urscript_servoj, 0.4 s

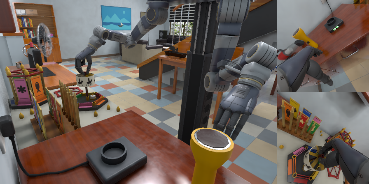R joints 83 58 -87 105 41 -67 31, 482 -357 934, 0 0 -100, 99 -17 0, 9, tips 15 34 124, 24 57 125, 6 59 125, -10 42 59, -22 41 54. L joints 28 2 22 117 27 -93 -43, 351 379 893, 0 0 -100, -100 0 0, 96, tips 15 12 123, 21 -106 124, 4 -106 125, -13 -107 122, -28 -104 102. Torso joints 620. Base. Camera 829 547 1181, -59 -72 -37, -78 63 1
servoj([1.4414, 1.0044, -1.5252, 1.8337, 0.7077, -1.1775, 0.5338]) # right
rq_move(232) # right
set_thumb([0.015, 0.034, 0.124]) # right
set_index([0.024, 0.057, 0.125]) # right
set_middle([0.006, 0.059, 0.125]) # right
set_ring([-0.010, 0.042, 0.059]) # right
set_little([-0.022, 0.041, 0.054]) # right
servoj([0.4922, 0.0268, 0.3817, 2.0449, 0.4700, -1.6167, -0.7437]) # left
rq_move(0) # left
set_thumb([0.015, 0.012, 0.123]) # left
set_index([0.021, -0.106, 0.124]) # left
set_middle([0.004, -0.106, 0.125]) # left
set_ring([-0.013, -0.107, 0.122]) # left
set_little([-0.028, -0.104, 0.102]) # left
set_torso([0.620])
set_base([0.000, 0.000, 0.0000])

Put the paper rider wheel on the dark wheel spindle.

servoj([1.4436, 0.9964, -1.5319, 1.8277, 0.7003, -1.1693, 0.5309]) # right
rq_move(255) # right
set_thumb([0.015, 0.040, 0.123]) # right
set_index([0.023, 0.054, 0.124]) # right
set_middle([0.006, 0.056, 0.124]) # right
set_ring([-0.010, 0.041, 0.059]) # right
set_little([-0.021, 0.040, 0.054]) # right
servoj([0.4926, 0.0267, 0.3821, 2.0458, 0.4705, -1.6172, -0.7438]) # left
set_base([0.000, 0.000, 0.0001])
